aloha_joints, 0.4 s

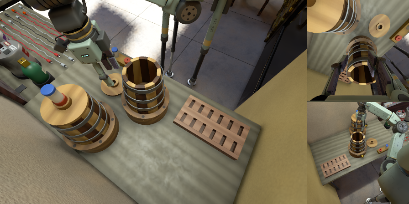R joints 62 114 -75 83 -56 106 96, 705 -98 279, -7 16 -98, -90 -43 0, 55. Torso joints 609. Base. Camera 914 148 652, -41 -19 -89, -41 91 -1
[1.081, 1.996, -1.301, 1.457, -0.980, 1.848, 1.670, 0.46, 0.609, 0.000, 0.000, 0.000]

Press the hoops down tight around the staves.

[0.786, 1.974, -1.303, 1.302, -1.075, 2.005, 1.050, 0.46, 0.609, 0.000, 0.000, 0.000]
